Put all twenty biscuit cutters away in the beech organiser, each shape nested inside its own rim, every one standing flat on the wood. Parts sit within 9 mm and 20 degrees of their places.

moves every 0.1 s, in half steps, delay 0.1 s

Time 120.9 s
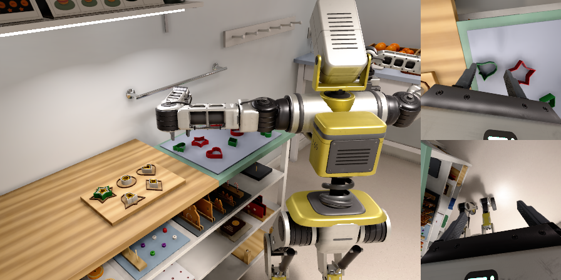C528 R651635565500600499600500503110e714591532 L466667574491598518589500546061e467607491

L566498592506502502500
L566498590506500504500e522484591
L564500590506500504500e528482593
L564498590506500502500e534484589
L566500590506502502500
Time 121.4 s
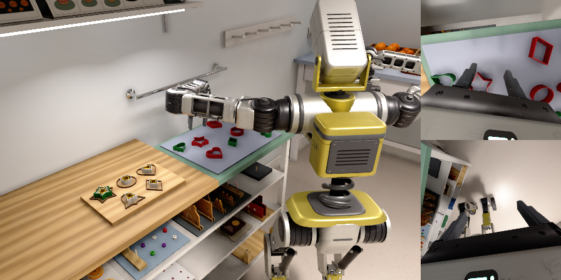C528 R651635565500600499600500503110e714591532 L484667599488597522589500545061e472603515

L566498590
L566498590506500502500
L564498590506500504500
L562500588506500504500
L564500588506502502500
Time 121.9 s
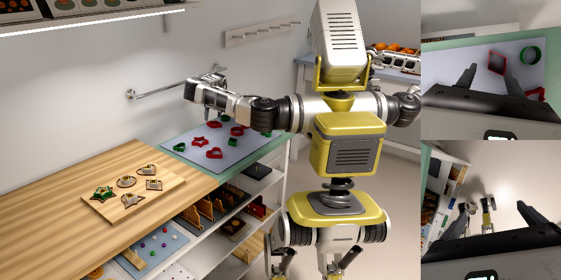C528 R651635565501600499600499503110e714591532 L502667624486595527589500545061e486602539

L558502580506502502500
L550502573506500504500
L538508559506500504500
L525518543
L513522526504500502500
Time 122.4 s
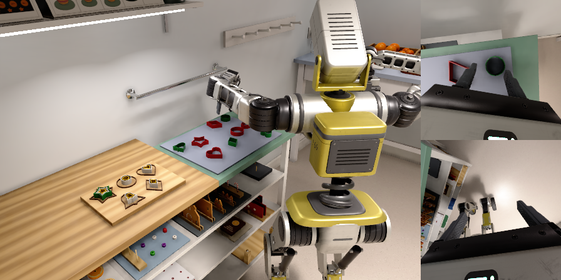C528 R651635565500600499600500503110e714591532 L516668643485594531590500545061e507605556

L506516512
L500508504
hold
hold
hold
L498508502500510500500
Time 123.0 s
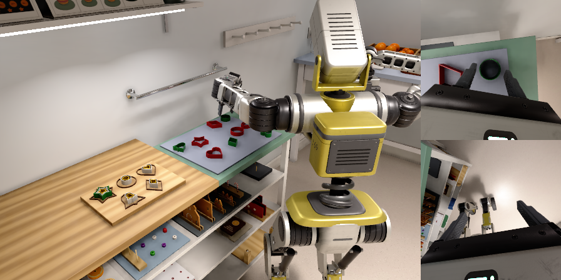C528 R651635565500600499600500503110e714591532 L517671646484593532590500545061e512608558

L500516504500518500500
L500524502500514500500
L500528500
L500522500
L500512500
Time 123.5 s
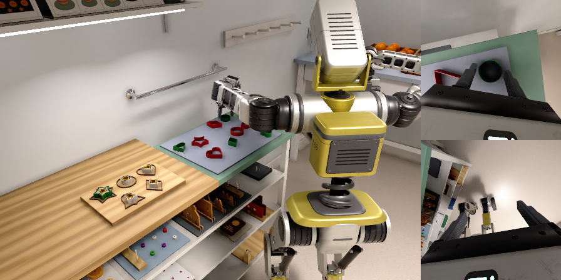C528 R651635565500600499600500503110e714591532 L517676646487593534593500536061e512611558

hold
L500502500
L500502500500500500486
L500500500
hold
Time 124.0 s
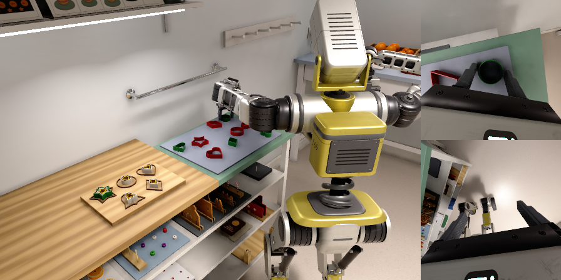C528 R651635565500600499600500503110e714591532 L517678646487593534593500536052e512612558

L500498500500500500494
L500500500500500500493
L500500500500500500504
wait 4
L500490500
L500478500
L500464500
L498460496
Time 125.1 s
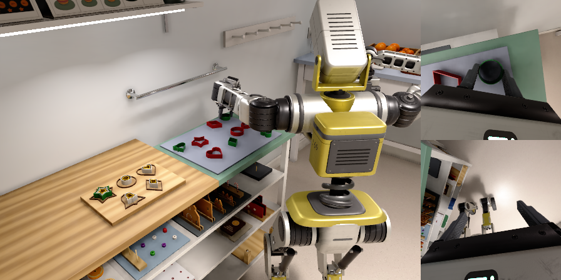C528 R651635565500600499600500503110e714591532 L517675646487593534593500536050e512611558

L488462484
L477470467
L463478445
L450488427e416472442
L442494416498498498500e414480428
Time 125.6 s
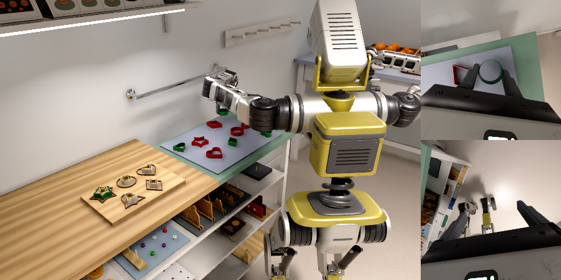C528 R651635565500600499600500503110e714591532 L512666639487593534593500536050e500604552

L440498410e420490424
L438500408
L436500408
L436502408
L436502408500498500500
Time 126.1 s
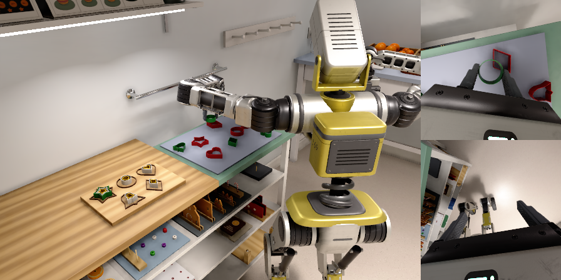C528 R651635565500600499600500503110e714591532 L496665615487593534593500537050e479601530

L436502408
L438500408
L438500410
L438500410
L436500410
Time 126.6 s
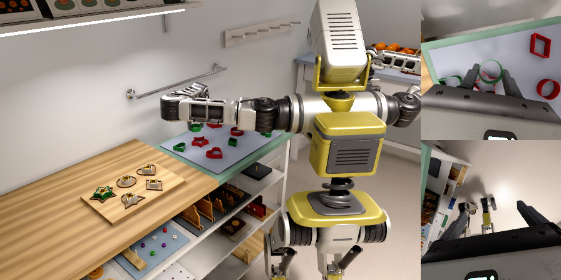C528 R651635565500600499600500503110e714591532 L479666590487593534593499538050e468605502

L436500408498498500500
L438502408e509528402
L438502410e513526406
L438502410e522526407
L438500408
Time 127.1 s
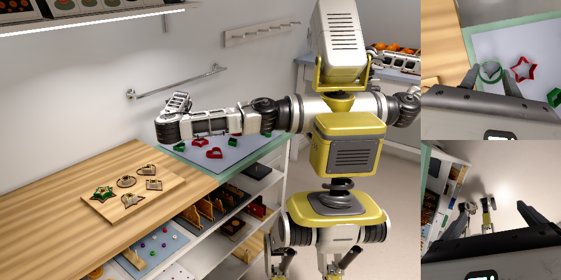C528 R651635565500600499600500503110e714591532 L461666565487593533592499538050e469611475

L438500410500498502500
L436502408
L436500408
L436500408e531514447
L438500410e531516453
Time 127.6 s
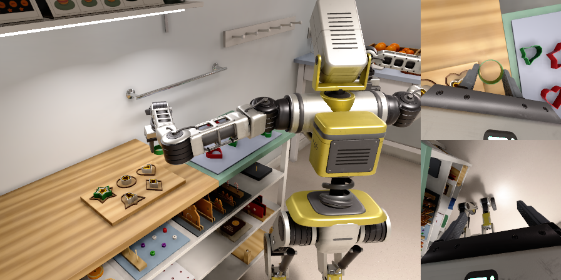C528 R651635565500600499600500503110e714591532 L444666540486593533592500539050e477615454

L438500410500498500500e529512459
L438500412e523506469
L440500414e517504478
L448502423e514504484
L456504435e510504490
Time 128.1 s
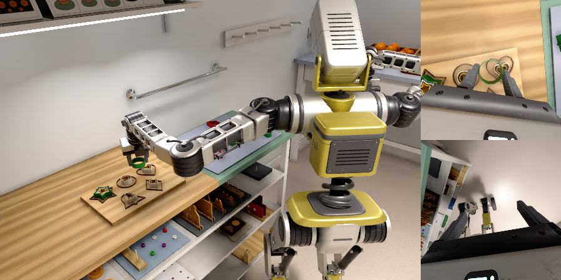C528 R651635565500600499600500503110e714591532 L427666516486593533592500540050e483618444

L467506453
L477508469498498500500
L490510482
L496510494
hold
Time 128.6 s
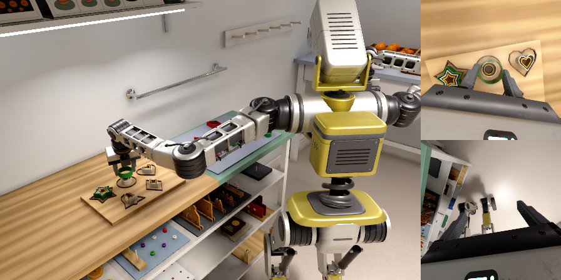C528 R651635565500600499600500503110e714591532 L419667504486593533591500540050e485619443

L500502500
hold
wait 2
L498504500
L498508502
L498516502502500500500
